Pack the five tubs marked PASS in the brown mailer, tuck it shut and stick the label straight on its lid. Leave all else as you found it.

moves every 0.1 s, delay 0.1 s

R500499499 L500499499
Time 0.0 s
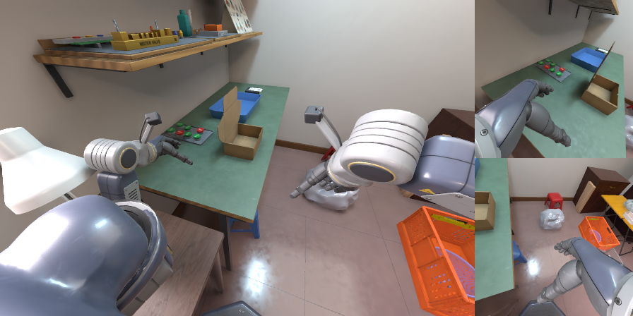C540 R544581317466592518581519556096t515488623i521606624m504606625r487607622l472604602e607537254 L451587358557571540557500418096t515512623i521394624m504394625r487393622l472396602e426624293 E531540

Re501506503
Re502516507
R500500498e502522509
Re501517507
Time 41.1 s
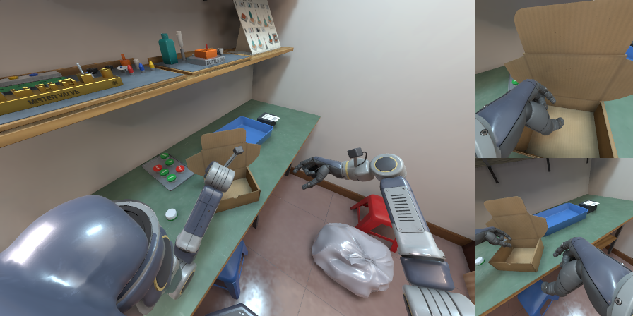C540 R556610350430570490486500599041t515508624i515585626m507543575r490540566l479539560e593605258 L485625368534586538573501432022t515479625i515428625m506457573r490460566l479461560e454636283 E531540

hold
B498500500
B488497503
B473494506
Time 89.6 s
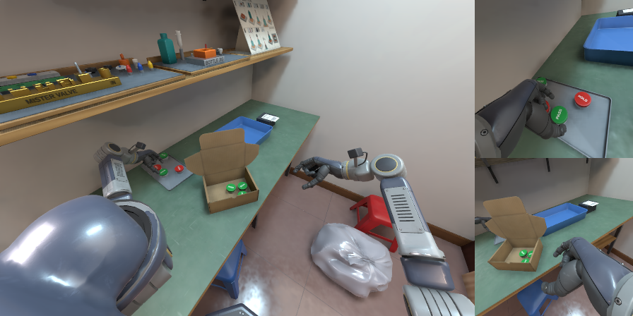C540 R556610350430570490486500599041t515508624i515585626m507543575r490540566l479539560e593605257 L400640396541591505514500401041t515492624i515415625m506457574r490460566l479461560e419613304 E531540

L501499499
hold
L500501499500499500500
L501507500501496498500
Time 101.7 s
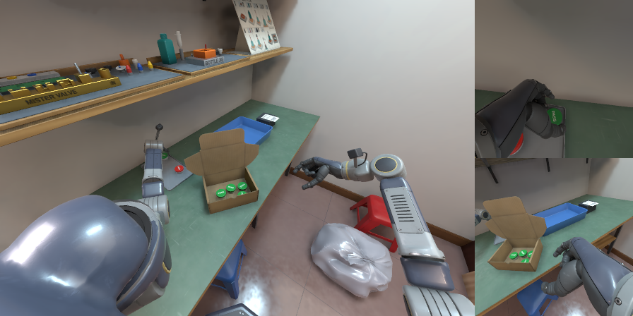C540 R556610350430570490486500599041t515508624i515585626m507543575r490540566l479539560e593605257 L389640431514575565598500479041t514491624i515415626m506457574r490460566l479461559e434611317 E531540

hold
hold
hold
hold
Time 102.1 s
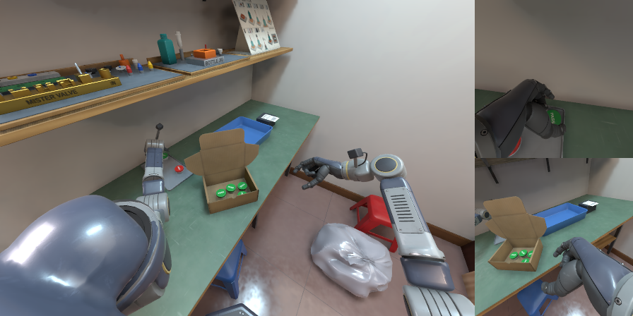C540 R556610350430570490486500599041t515508624i515585626m507543575r490540566l479539560e593605257 L389640431514575565598500479041t514491624i515415626m506457574r490460566l479461559e434611318 E531540

hold
hold
L501498498
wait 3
L500515496503500499500
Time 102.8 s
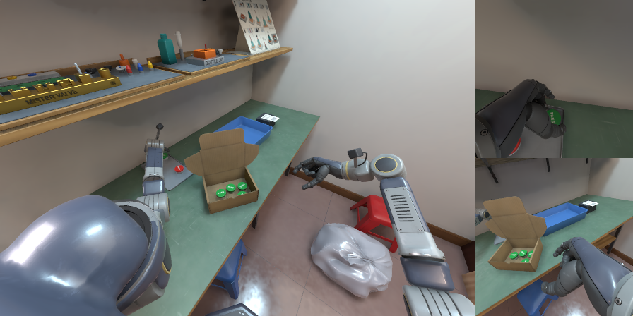C540 R556610350430570490486500599041t515508624i515585626m507543575r490540566l479539560e593605257 L390640431514575565598500479041t514491624i515415626m506457574r490460566l479461559e434611317 E531540

L500529494506500499500t500497500i500503500
L500527495t501495500r500500499
L500515498t500497500i500502500r499500500
L501506498t501496500i501503500
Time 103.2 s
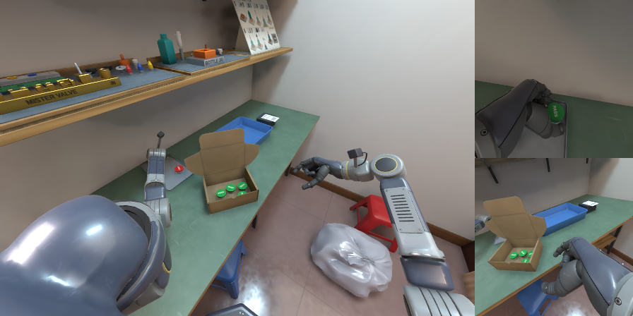C540 R556610350430570490486500599041t515508624i515585626m507543575r490540566l479539560e593605257 L389650430515571569598500479037t515488624i515418626m506457574r490460566l479461559e435614315 E531540

L501501498t501491499i501509499m500500497r500499498l500499498
Lt500501500i500501500m500499500r501500500l500500501
Lt500499500i500503500m500500501l500500501
Lt499497500i499504500m500500502r500500501
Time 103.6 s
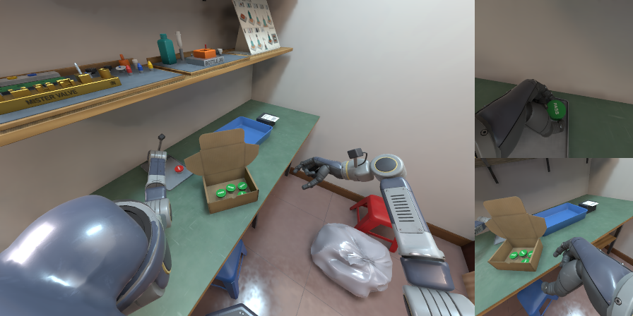C540 R556610350430570490486500599041t515508624i515585626m507543575r490540566l479539560e593605257 L390651430515571569598500479028t516483624i516423625m506456573r490460565l479461558e435615315 E531540

Lt500496500i500505500
Lt500496500i500505500
Ll500500499
Lt501493499i501508499m500500498r500500498l500500498
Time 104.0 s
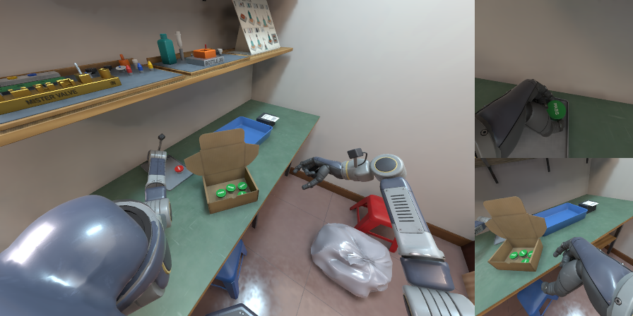C540 R556610350430570490486500599041t515508624i515585626m507543575r490540566l479539560e593605257 L390651430515571569598500479027t515483624i515425626m506457575r490460566l479461560e435615315 E531540

Lt501487498i501513497m500500497r500500497l501500497
Lt501486498i501514497m500500497
Lt501485497i501515497m500500497r500500497l501499497
Lt501484497m500500497r500500497
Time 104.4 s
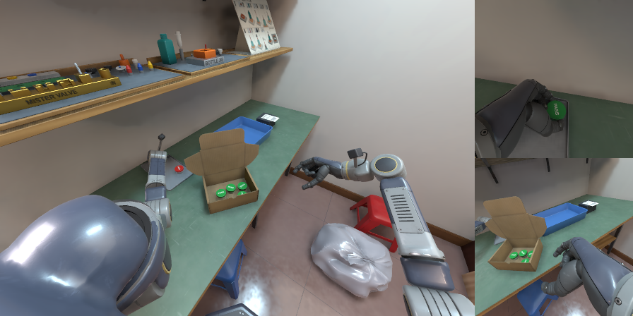C540 R556610350430570490486500599041t515508624i515585626m507543575r490540566l479539560e593605257 L390651430515571569598500479026t515482624i515427625m506457571r490460563l479461557e435615315 E531540

Lm500500497l500500498
Lm500500497r500500497l500500498
hold
L500496499m500500497r500499497l500499498
L500482499
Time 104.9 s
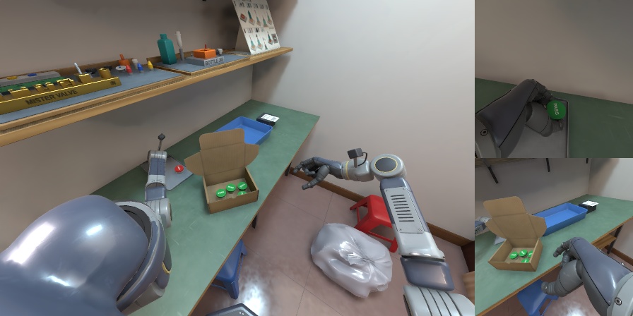C540 R556610350430570490486500599041t515508624i515585626m507543575r490540566l479539560e593605257 L390651430515571569598500479025t515481624i514426625m506456567r490460559l479460554e435615315 E531540

L501467497m500500497r500499498l500499498
L504465492500503500500e495503494
L508471486500506501500
L513480477499510502500m500499498r499499499l500499499
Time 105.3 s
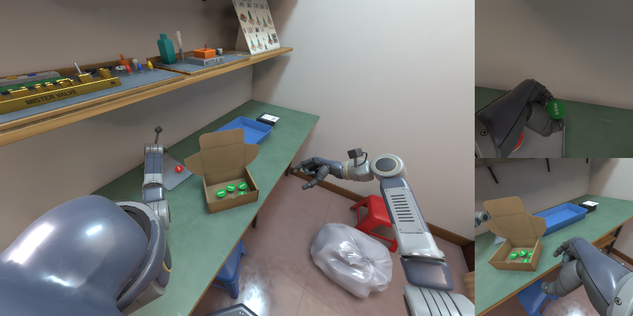C540 R556610350430570490486500599041t515508624i515585626m507543575r490540566l479539560e593605257 L391637427517571568597501475025t515481624i514426625m506456564r491459557l478459552e434617312 E531540

L518487469499515502500
L521491464499517502500
L523493462499518502500r500498499
L523494462499518502500
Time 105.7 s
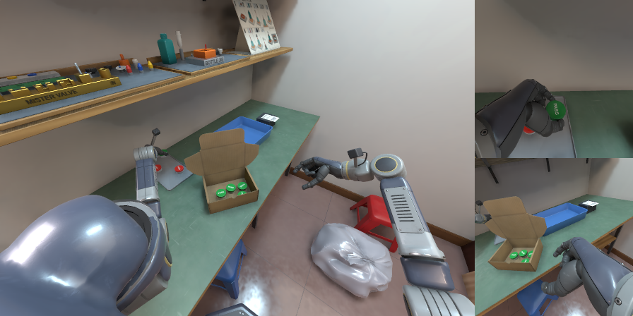C540 R556610350430570490486500599041t515508624i515585626m507543575r490540566l479539560e593605257 L399633414528573562590503456026t515481624i514426625m506455563r490458556l478458551e434623302 E531540

L523494462499518503500
L523494462499519503500e502511474
L523494462499519502500e502509476
L523494463499518502500e504508480
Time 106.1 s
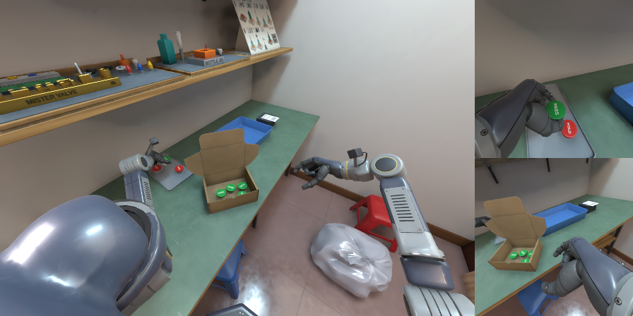C540 R556610350430570490486500599041t515508624i515585626m507543575r490540566l479539560e593605258 L411631395542576550572506431026t515481624i514426625m506455563r490457556l478458551e436631287 E531540

L523494463499518502500
L523494463499518502500
L523494463499518502500t500485497
L524494463498518502500
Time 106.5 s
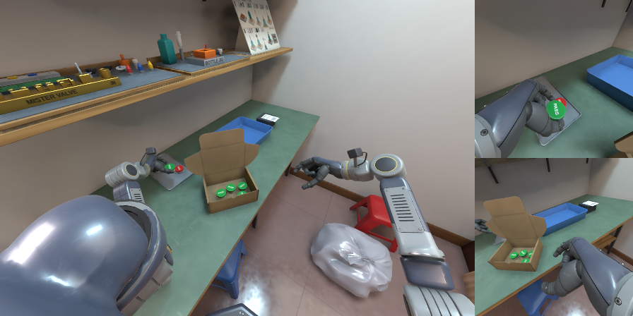C540 R556610350430570490486500599041t515508624i515585626m507543575r490540566l479539560e593605258 L422628379551578537550508414026t515481624i514426625m506455563r490457556l478458551e440634280 E531540

L526493464498518502500
L529492466499519502500
L532491468499519502500
L535490471498518502500
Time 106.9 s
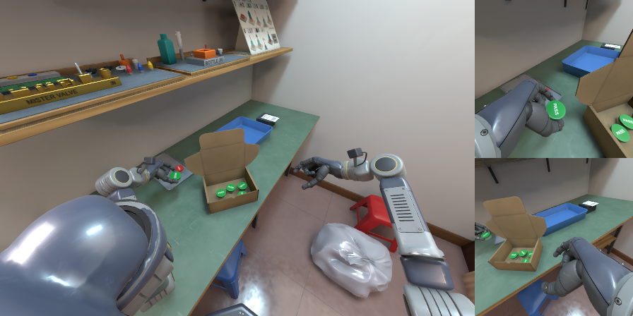C540 R556610350430570490486500599041t515508624i515585626m507543575r490540566l479539560e593605258 L436625364556580520524508403026t514481624i514426625m506455563r490457556l478458551e443635277 E531540

L537491475498518502500
L539494482499518502500
L540497489499518502500e497499502
L541500496498518502500
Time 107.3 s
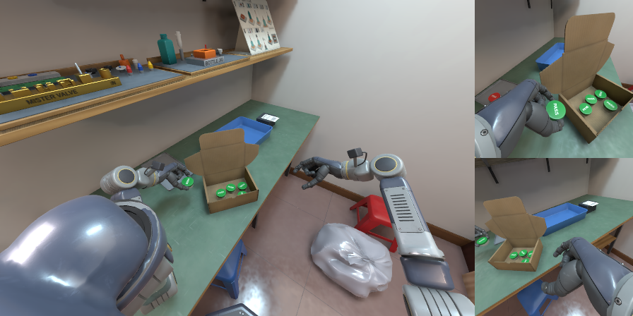C540 R556610350430570490486500599041t515508624i515585626m507543575r490540566l479539560e593605258 L453622355556583504497506400026t514481624i514426625m506455563r490457556l478458551e443636276 E531540

L541502501498517503500
L542503504499518503500
L542504505499518502500
L542504505499517502500
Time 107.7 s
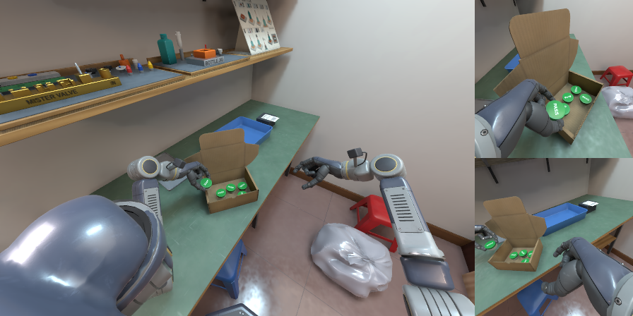C540 R556610350430570490486500599041t515508624i515585626m507543575r490540566l479539560e593605258 L471624356551585486469503405026t514481624i514426625m506455563r490457556l478458551e441634282 E531540

L541503504499517502500
L540503504500516502500
L536503503500514502500
L523501501500509501500
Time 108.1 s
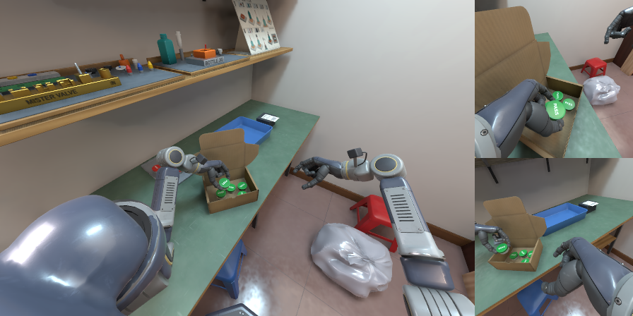C540 R556610350430570490486500599041t515508624i515585626m507543575r490540566l479539560e593605258 L487626358543586475449501414026t514481624i514426625m506455563r490457556l478458551e440632289 E531540

L510499500500504500500
hold
L500499499
hold
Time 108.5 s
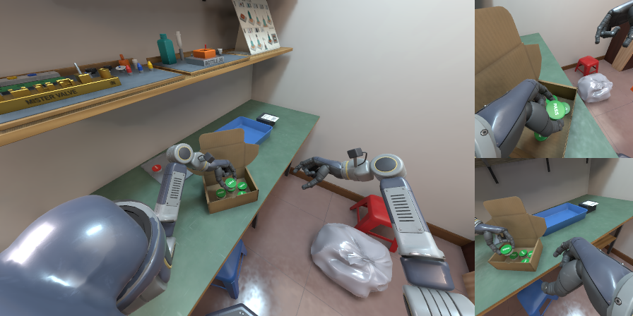C540 R556610350430570490486500599041t515508624i515585626m507543575r490540566l479539560e593605258 L491626358541587472443500417026t514481624i514426625m506455563r490457556l478458551e440630293 E531540

hold
hold
hold
L499500499
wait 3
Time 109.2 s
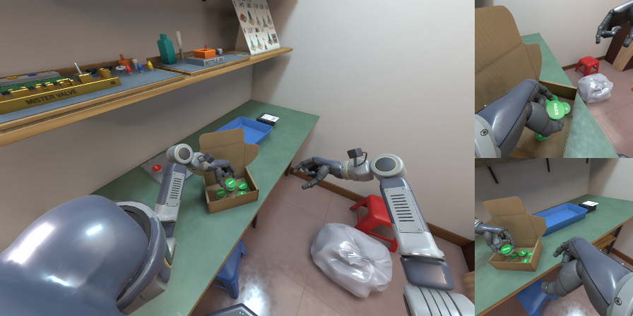C540 R556610350430570490486500599041t515508624i515585626m507543575r490540566l479539560e593605258 L491626358541587472444500417026t514481624i514426625m506455563r490457556l478458551e440630293 E531540

L500515499e500503492
L500530499
L500535498
L500534498
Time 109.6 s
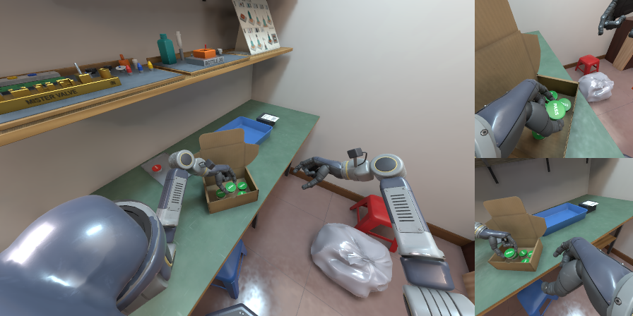C540 R556610350430570490486500599041t515508624i515585626m507543575r490540566l479539560e593605258 L491637358541586472444500417026t514481624i514426625m506455563r490457556l478458551e442633287 E531540

L500531499
L500526499
L500519499
L499513499t501489498i502511498
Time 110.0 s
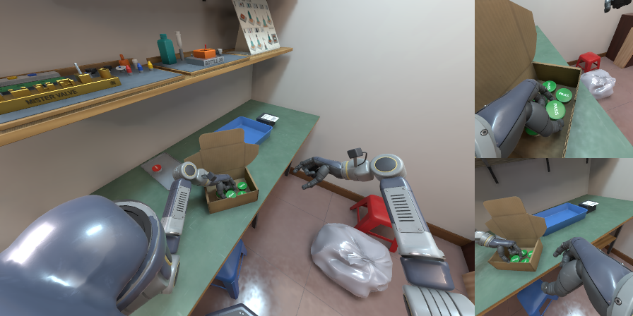C540 R556610350430570490486500599041t515508624i515585626m507543575r490540566l479539560e593605258 L491648358541586471443500417026t514481624i514426625m506455563r490457556l478458551e445635283 E531540

L500506499t501496500i501504500
Lt500501500i500499500
Lt499502500i499498500
Lt499503500i499497500
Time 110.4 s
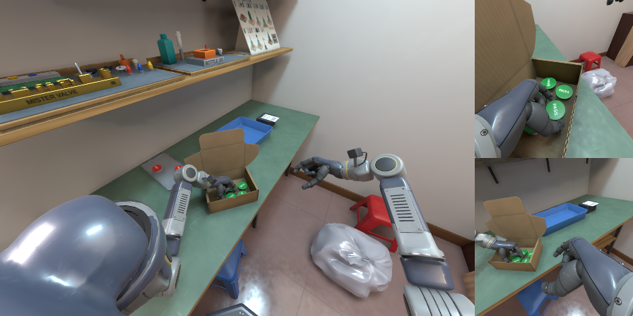C540 R556610350430570490486500599041t515508624i515585626m507543575r490540566l479539560e593605258 L491651358541587472444500417029t514483624i515425625m506455563r490457556l478458551e446635281 E531540

Lt500504500i500496500
Lt500504500i500495500m500501505r500502504l501502502
Lt501503500i501496500m500502507r500501503l500501503
Lt501501500m500501509r500502507l501502506
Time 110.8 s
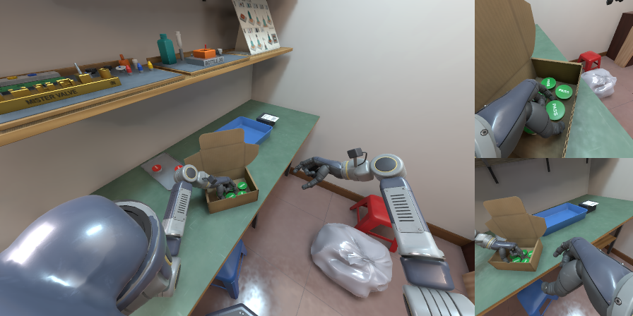C540 R556610350430570490486500599041t515508624i515585626m507543575r490540566l479539560e593605258 L491651358541587472444500417034t514487624i514420625m506457567r490458558l478459553e446635281 E531540

Lm500500506r500501504l500501503
Lm500499505l501502503
Lr500500502l500501503
Lr500500502
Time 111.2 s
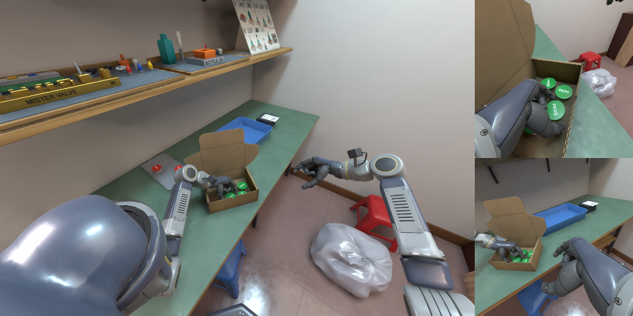C540 R556610350430570490486500599041t515508624i515585626m507543575r490540566l479539560e593605258 L491651358541587472444500417035t515487624i515419626m506456574r490459563l479461558e446635281 E531540

Lr500500502
Lr500500502
R503499496500501500500t500505500i500496500 L500496499
R518495480500506499500t500506500 L500480499r500501501
R534492462500512499500t500506500i500496500 L500463499r500501501
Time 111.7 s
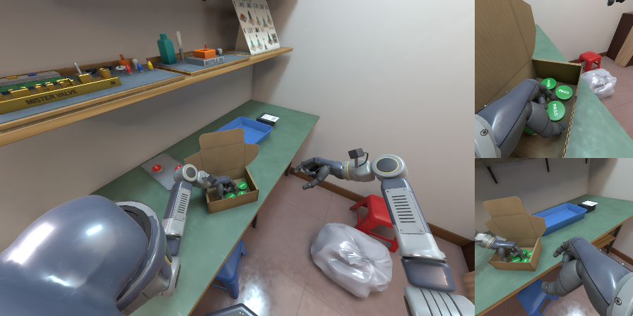C540 R560609347430571493490501600036t515512624i515582626m507543575r490540566l479539560e594607254 L491647358541586472444500417035t515487624i515419626m506456574r490459565l478461559e445635282 E531540

R542491454500515499500t500504500i500495500 L501456497
R542491454499515499500t500503500i500495500 L504458495t500504500i500496500e488491520
R541491455499514499500t500503500m500500499 L514468490500497499500t500513500i500488500e495496510
R541491455499514498500t501516497i501484497m500500497r500501498l500500498 L526480484500494498500t500521500i500480499e506502497
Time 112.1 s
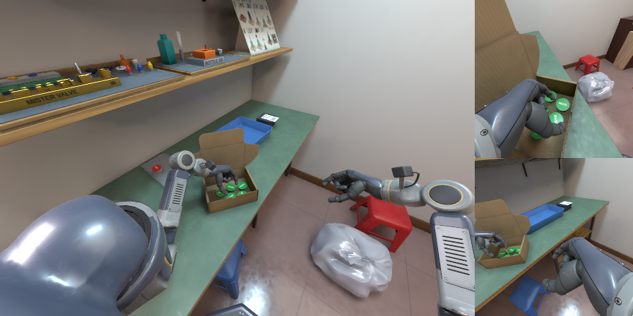C540 R578606328431572509514501599029t515516624i515577626m507543575r490540566l479539560e598616236 L494630357542587473445500416041t515491624i515415626m506456574r490460566l478461559e441632289 E531540

R542491455499515498500t500503499i500495499m500500499r500501500l500499500 L537490478500492497500t500521499i500480498
R542490455499515499500t500498500i500503500m500500501l500500501e503507469 L543495474500490497500
R541491454499514499500r500500501l500500501e503505471 L545498471500490497500
R541491455499514499500e501503473 L545498471500490497500
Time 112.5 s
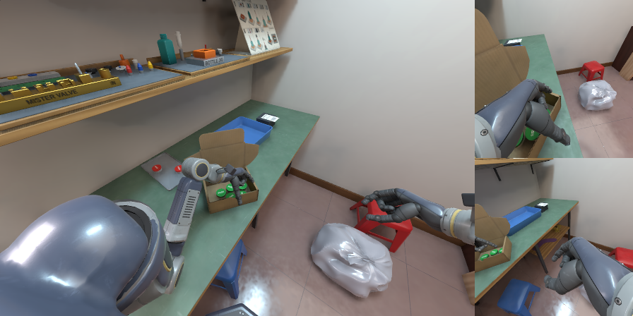C540 R597602309437574524536501593026t515518624i515575625m507543574r490541566l478539560e598620222 L512627346549585479458502409071t515511623i515395624m506456574r490460566l478461559e449636281 E531540

R540491456499514499500 L545498472500490497500
R539490456499514498500 L545498473500490497500
R537489457499515498500 L545498473500489496500
R535487459499515498500 L544498473501489496500
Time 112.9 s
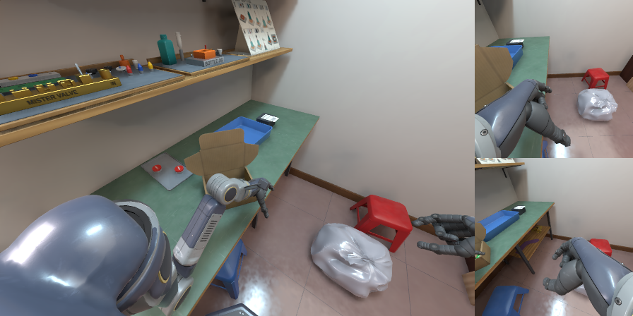C540 R613598293444575535554501584028t515517624i515577625m507543575r490541566l478539560e598621214 L530627336554583486471503405072t515512623i515395624m506456574r490460566l478461559e453637276 E531540

R533485460499515498500 L544498472501490497500
R530484464499514499500e507493482 L544498473500490497500
R517490478500509499500 L542498475499489497500e515493540
L538498477500490497500e522490539
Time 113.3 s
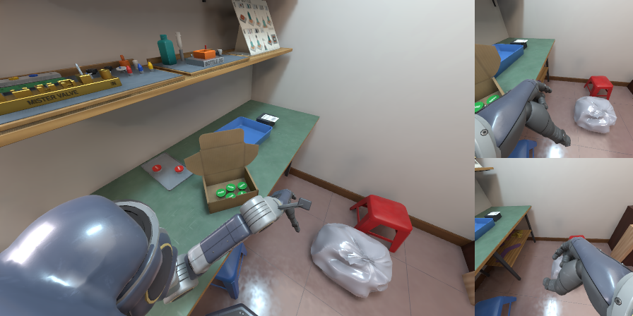C540 R627592277455576546571500570028t515517624i515577625m507543575r490541566l478539560e600619207 L551626325560580496486505401072t515512623i515395624m506456574r490460566l478461559e456637281 E531540

R499499500 L524498485500494498500
L509499494
R498499500 L501499498500499499500
hold
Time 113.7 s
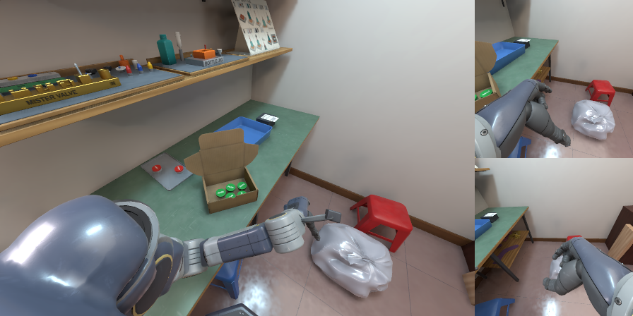C540 R628592276455576547572500569028t515517624i515577625m507543575r490541566l478539560e600618205 L560625319562579501494506400072t515512623i515395624m506456574r490460566l478461559e463634292 E531540

hold
hold
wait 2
R497499500 L498500500
L497500501
